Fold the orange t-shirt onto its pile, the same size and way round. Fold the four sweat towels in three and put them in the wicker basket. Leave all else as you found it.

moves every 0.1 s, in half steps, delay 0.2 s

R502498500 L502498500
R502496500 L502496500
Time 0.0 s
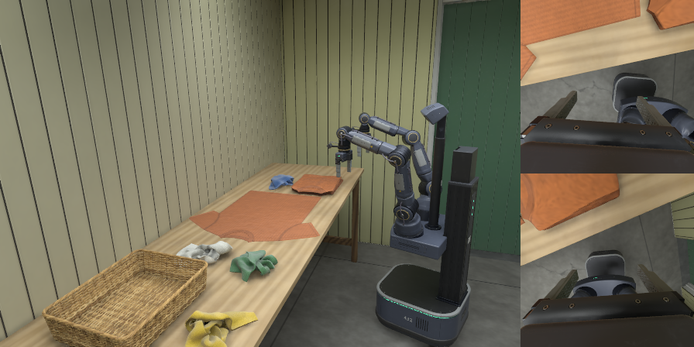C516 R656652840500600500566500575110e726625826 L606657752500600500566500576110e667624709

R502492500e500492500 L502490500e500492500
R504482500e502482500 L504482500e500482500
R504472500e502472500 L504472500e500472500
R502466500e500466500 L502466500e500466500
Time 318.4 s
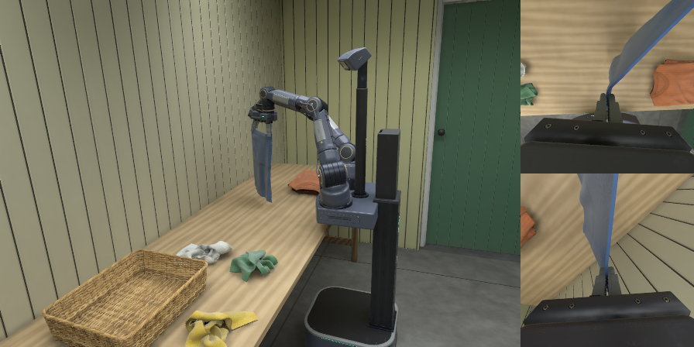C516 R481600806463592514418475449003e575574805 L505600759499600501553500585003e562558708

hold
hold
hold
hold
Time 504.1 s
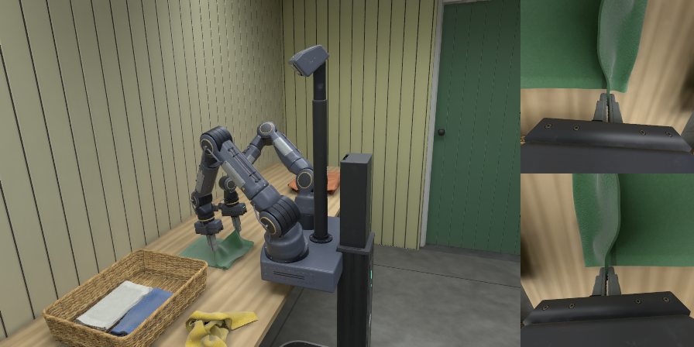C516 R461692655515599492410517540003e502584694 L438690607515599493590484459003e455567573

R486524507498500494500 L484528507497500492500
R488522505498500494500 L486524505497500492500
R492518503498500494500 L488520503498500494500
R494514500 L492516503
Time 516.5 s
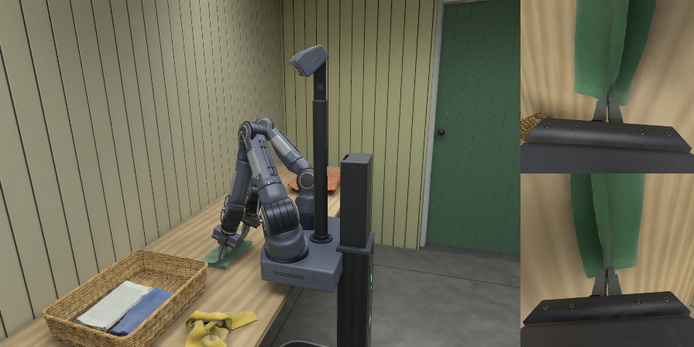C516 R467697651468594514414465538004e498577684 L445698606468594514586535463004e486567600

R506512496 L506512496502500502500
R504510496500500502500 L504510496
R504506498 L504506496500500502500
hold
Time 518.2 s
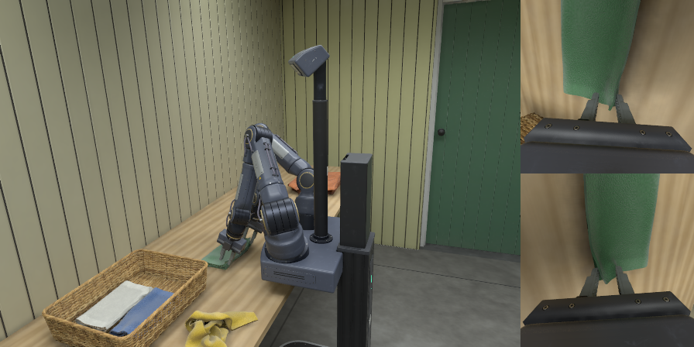C516 R472701649466593515415463538030e494584686 L450701603466593515585537462031e491573607

R535488485493500482500 L535486483493500482500
R525482488493500480506 L525482488493500480506
R512472493493502482500 L512472497493502482500
R500462496493504482511 L500462504493504482512
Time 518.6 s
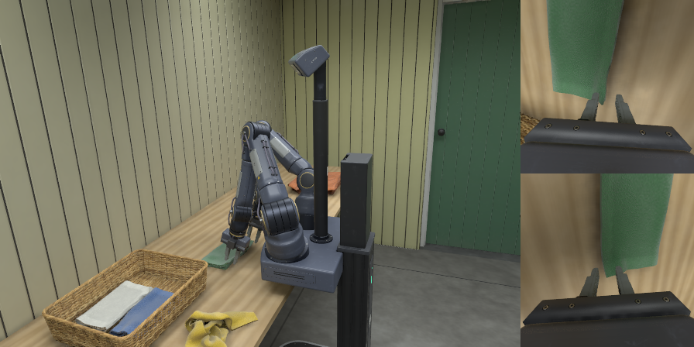C516 R478700647475596512412472539030e495580685 L456700600475596511588527461031e489568602

R492460499493506482500 L493458509493504482500
R484464499493506484505 L485462513493504482505
R478474504493504484500 L477476516493504484500
R473484510493502484505 L469486518493502486505
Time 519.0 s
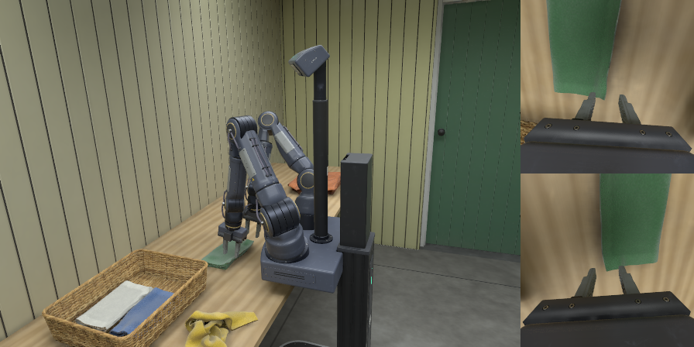C516 R477692646487599507411485543046e503570680 L456692602487599506590514458047e477559584

R463492513491502487500 L462492523493502486500
R453496518491502487505 L454494525493502486504
R449496518493500486500 L452496526493502486500
R447496520495500486503 L450498526495500486503e458530501
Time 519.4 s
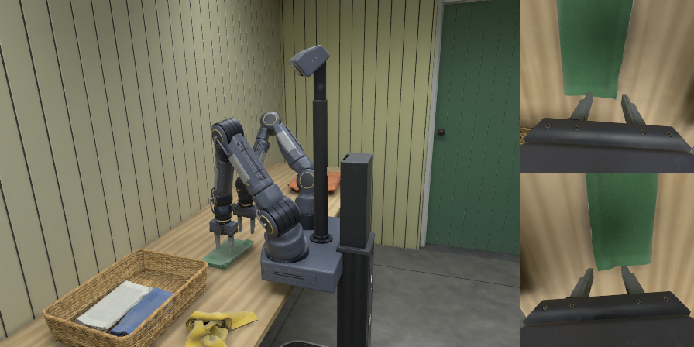C516 R470689649497600501411497545056e506570684 L448689606498600501590502456057e465560573

R449500520495502488500 L452500526495500490500e464532507
R451504520495502490500 L454504523495502492500e467534510
R455512517495500492500 L455512521497502492500e465538515
R459518515498500494500 L457520521498500494500e465540519
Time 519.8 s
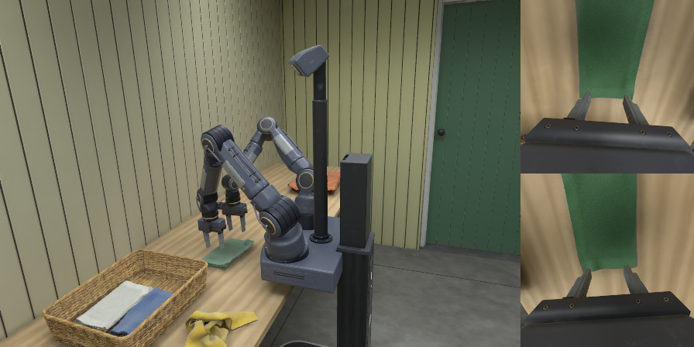C516 R459689653507600497411507546059e503577688 L438689612506600497589493455060e456566572

R465522515498502496500 L465522519498500496500e469540518
R471522512500502496503 L471522514498502496503e475536516
R479516510500500498500 L481516509
R486510503 L488510507500500498500
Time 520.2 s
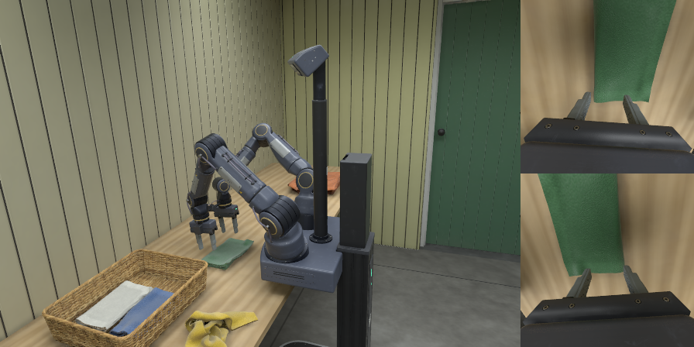C516 R450693657511599495412512546059e497585690 L429693616511599494588488455060e449574575

R494504502500500500500 L494504502
hold
hold
hold
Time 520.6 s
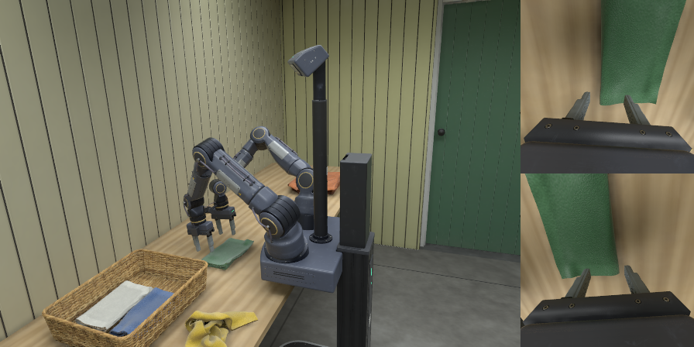C516 R448695658512599494412513546062e494588691 L427695617513599494588486454063e447578577

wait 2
R500510498500498500500 L504508500500498500500
R498520498500496500500 L506520498500496500500
R498526498498494500500 L506526498500496500500
R498524498498494500500 L506526496500496500500
R500524500500494500500 L506524498500496502500
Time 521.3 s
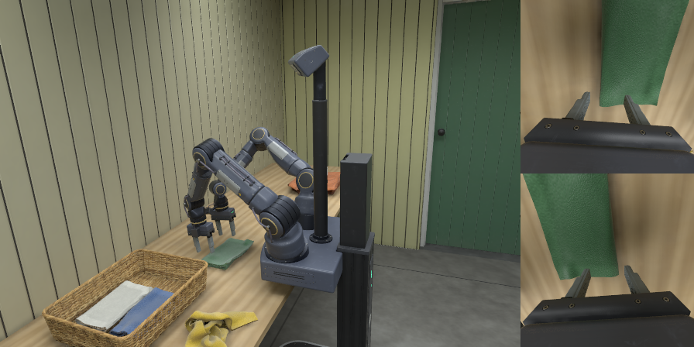C516 R447698658512599495411513545062e493590691 L427697618513599494588486456063e446579578

R500520498500494500500 L506520498500496502500
R500510498
hold
hold
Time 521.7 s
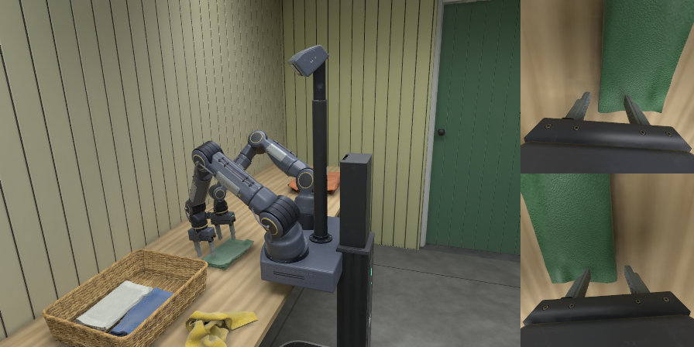C516 R447703658513599494410514540062e491593691 L428703617512599494590487458063e445582580

hold
R500500498 L502500498
R502502498 L502502498
R502504498 L502504498
R502504500 L502504498
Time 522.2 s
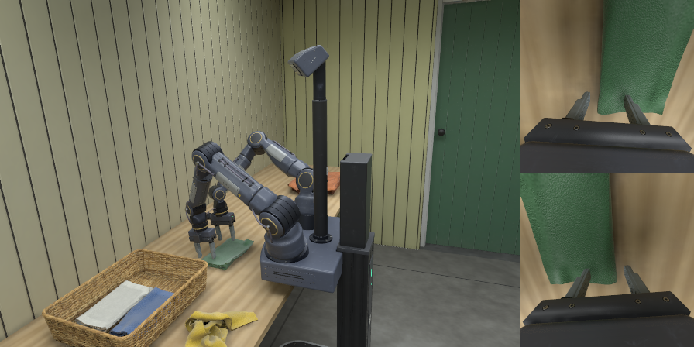C516 R447703658513599494410514540062e491594691 L428703617512599494590487458063e445582580

R502504500 L502504498
R502506500 L502504498
R504506498 L502504498
R502504498 L502506500
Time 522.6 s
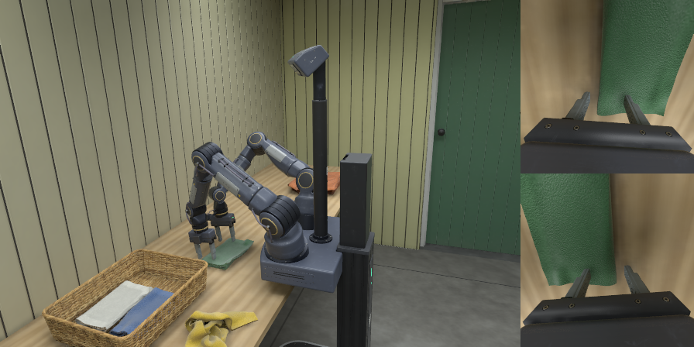C516 R447704658513599494409514540062e490594691 L428704617512599494590487458063e445582580

R502504498 L502506500
R502504500 L502504498
R502504500 L502504498
R504506498 L502504498
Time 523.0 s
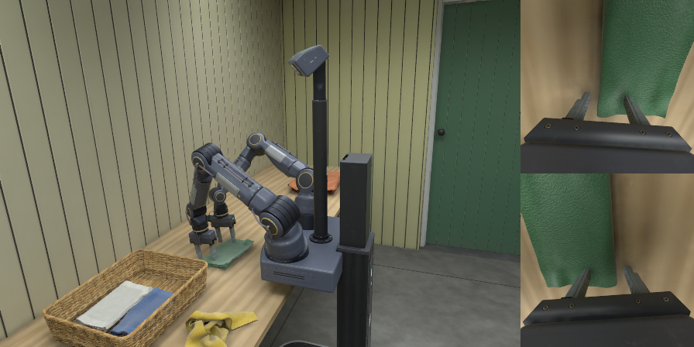C516 R447706658513599494410514540062e490595691 L429706617512599494590487458063e445583581

R502506498 L502506498
R502506498
L502502498
L502502498
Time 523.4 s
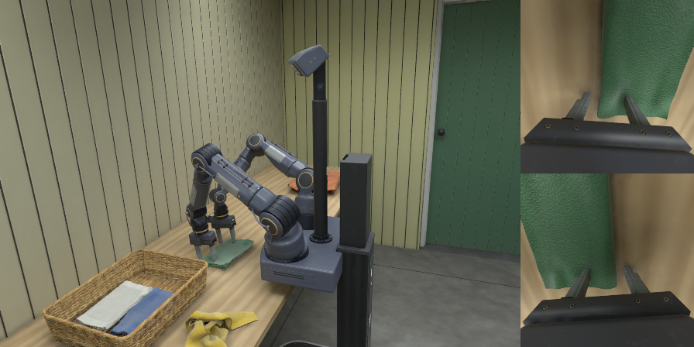C516 R447707658513599494410514540063e490596691 L429707617512599494590487458062e444584581

R504502498500500500493 L504502498500500500493
R506502498 L506502498
R508502495500500502486 L508500495500500500486
R510502495 L510500495
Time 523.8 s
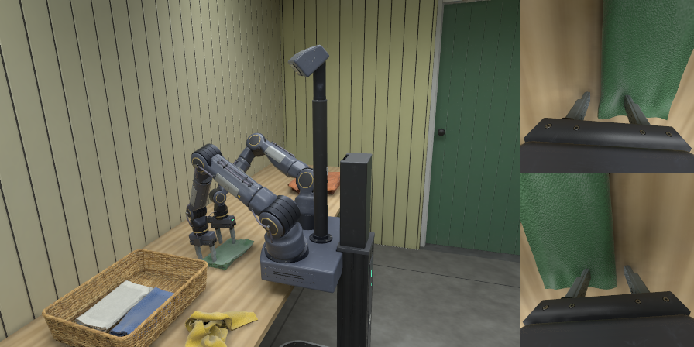C516 R447707658513599494410514540063e489596691 L429707617512599494590486458062e444584581

R508500495500500502491 L510500495500500500481
R510502495 L508500497
R508502495500500500492 L508500497500500500490
R510502495 L510500495500500502490
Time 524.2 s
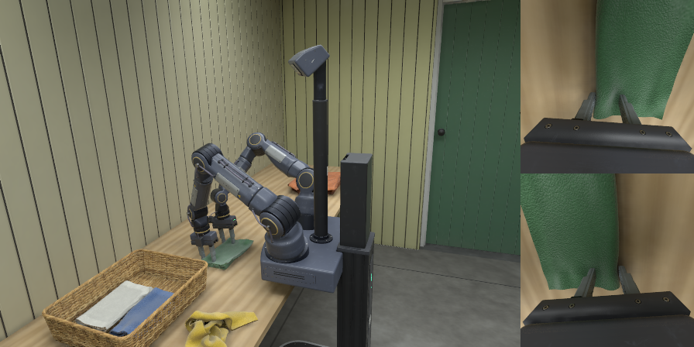C516 R449707657512599494409514540042e490595691 L430707616513599494590486458043e444584581

R508502495502500500493 L508502495500500502494
R510502495 L510502495
R510502495500500502492 L510502495500500500492
R512502495 L510502493
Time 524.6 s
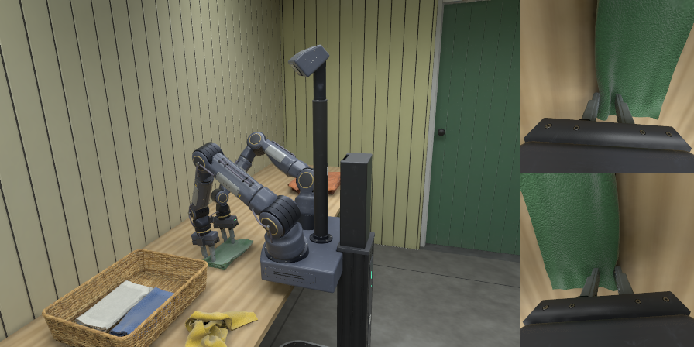C516 R450707656513599495409514540028e490595691 L432706616512599494590486459028e445583581

R510502497500500500490 L510502495500500500490
R516502495500500500490 L515502491500500500490
R520500493500500500493 L519502491500500500492
R518502493500500500493 L515500491500500500492
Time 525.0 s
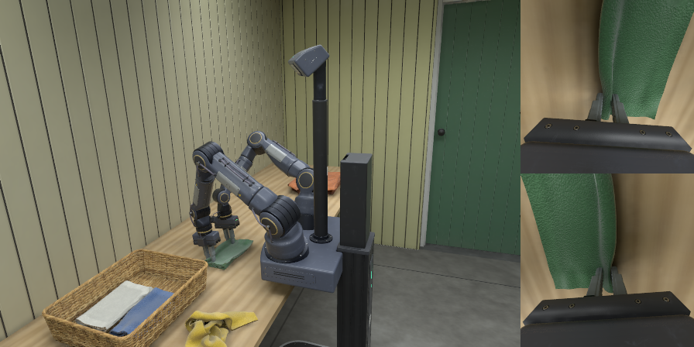C516 R451706655513599494409514540014e491594691 L433706615512599494590486459016e446582581

R510502495500500500494 L510502495500500500493
R504502500500500500495 L504504496500500500493
R504504500500500500495 L504504498500500500493
R504504500500500500495 L504502498
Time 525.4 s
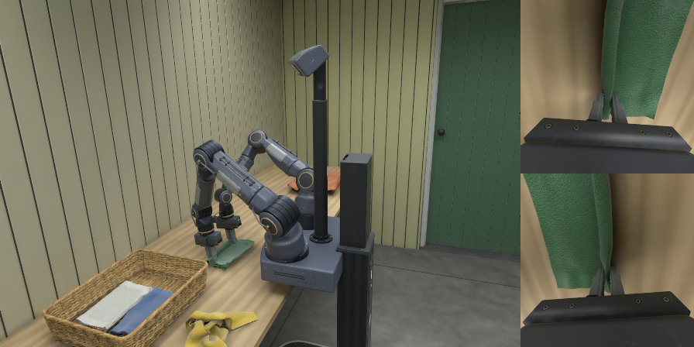C516 R453706654512599494409514540010e491592690 L435706614512599494590487459013e446581580

R504504500500500500495
hold
L504504498
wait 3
R504496500 L504496498
R506486500502500500500 L506488496
R506476498 L506476496
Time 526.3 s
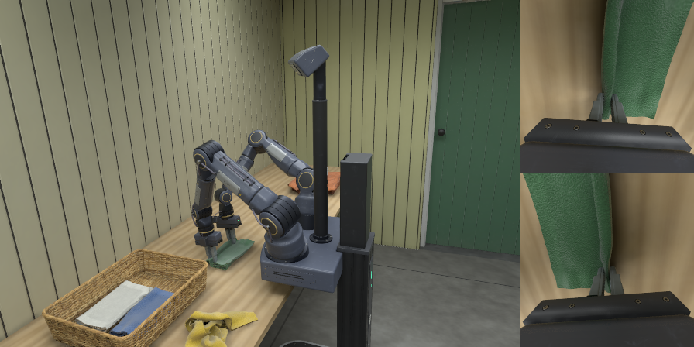C516 R453706655512599494409514540009e491592691 L435706614512599495590487459013e446581580

R506466498502500502500 L506466496500498502500
R504454498 L504454498
R504446498502500502500 L504446496500498504500
R502440500502500504500 L502440498502500504500
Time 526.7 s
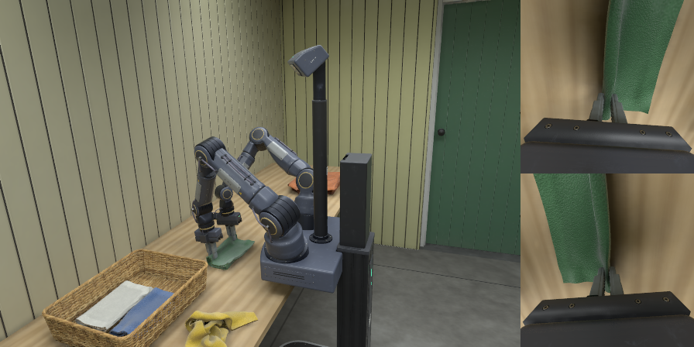C516 R454701654511599495409512540008e493589690 L436701613512599495590487459013e448577579

R500438500502500504500 L500438496502500506500
R498438498504500506500 L498438496502498506500
R496438496504500506500 L496438496502498506500
R494440496503500508500 L494440496502500506500
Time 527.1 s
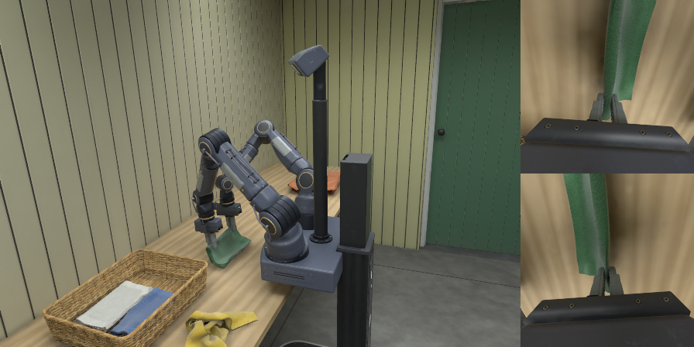C516 R454688654509600497409509540008e499581689 L436688613508600496591491460013e453569573

R494440498503500508500 L494440496503500508500
R492440497505500508500 L494440496503500508500
R490440495504498506500e523478492 L492440495503500508500
R485442493502498506500 L487442493503498508500
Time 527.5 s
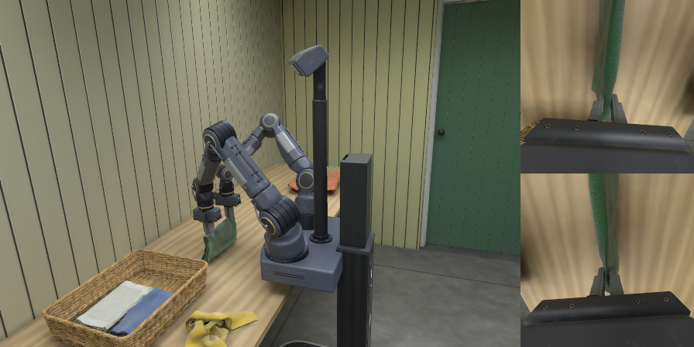C516 R453676654503600499409503540008e506573687 L434676613504600498592496460013e459562567

R483444491503500508500 L483444491503498508500
R479446488505500508500 L481446487503500508500
R475446484505500508500 L475446484503500508500
R468448480503500508500 L470448480503500508500
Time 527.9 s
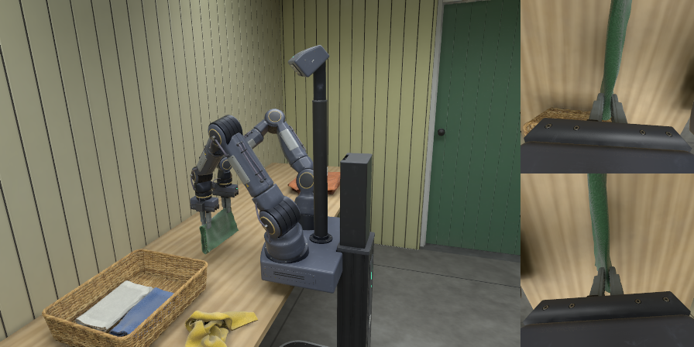C516 R449664653498600501408498540008e510568684 L431664611498600500592502461013e465557560

R464448477503498508500 L466448476505500508500
R464454475503498508500 L464452475505500508500
R462456473505500508500 L460456473503498508500
R462464473505500508500 L462464473502498506500
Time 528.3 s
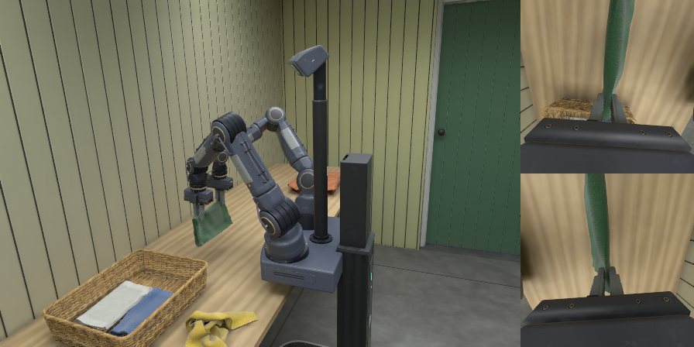C516 R442654649494600503408493539008e511565681 L425653607493600503592508461013e468553553

R462468473503500508500 L462468473502500506500
R460472471502500506500 L462472469502500506500
R460476471502500506500 L462474469500500506500
R462480471 L462480469500500506500
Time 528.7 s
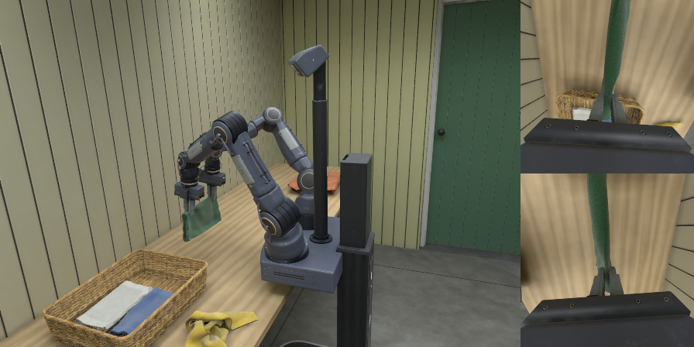C516 R434646643489599505409488539008e507565677 L416646602489599505591512461013e470552547

R466484472502500506500 L466484472
R472488476 L472488476500500504500
R476492480 L476490480
R483494485500500502500 L483494485502500502500
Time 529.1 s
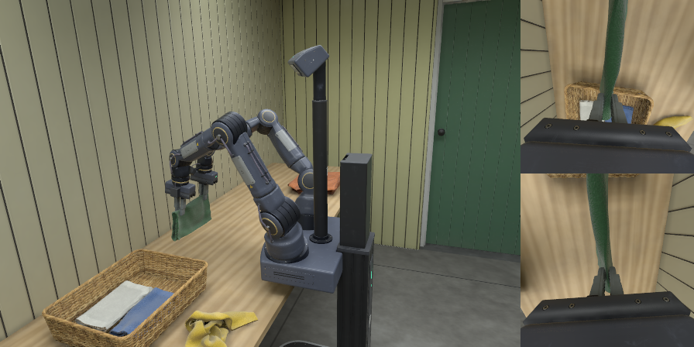C516 R426643637486599507409484539008e501566672 L408642596486599506591515462013e470552544

R489496491 L489496491
R496496496 L496496496500500502500
R500498498500500502500 L500498498
hold
